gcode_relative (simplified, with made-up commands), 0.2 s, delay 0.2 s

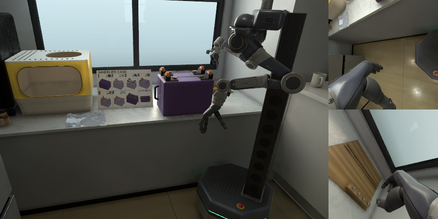R 422 -562 963, -26 -32 -91, 78 -63 0, 17, tips 15 24 124, 15 69 126, 6 43 74, -10 40 66, -21 39 60. L 127 305 812, -44 26 -86, -90 -4 44, 96, tips 15 12 123, 21 -106 124, 4 -106 125, -13 -107 122, -28 -104 102. Base. Camera -150 1357 1392, 44 -80 -41, -87 -50 3

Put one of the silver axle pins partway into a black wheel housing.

T1 G91 G1 X-23.2 Y-37.0 Z-32.2 A-3.8 B2.7 C0.3 S16.8
